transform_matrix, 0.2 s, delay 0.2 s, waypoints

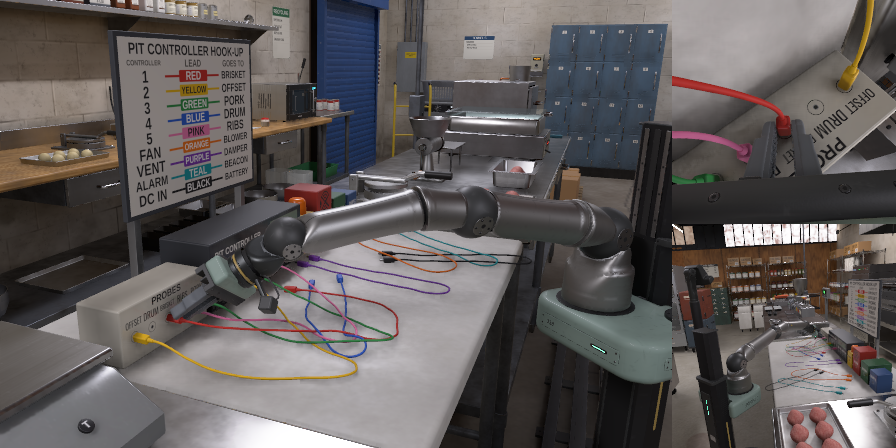R 945 -58 56, 77 -25 -58, 60 58 55, 13. Camera 1083 931 478, -38 -89 -26, -92 39 1
matrix: -0.199 0.601 0.774 0.945 0.777 0.579 -0.249 -0.058 -0.598 0.552 -0.582 0.056; gripper: 0.013

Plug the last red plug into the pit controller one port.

matrix: -0.201 0.601 0.774 0.943 0.777 0.579 -0.248 -0.057 -0.597 0.551 -0.583 0.057; gripper: 0.027
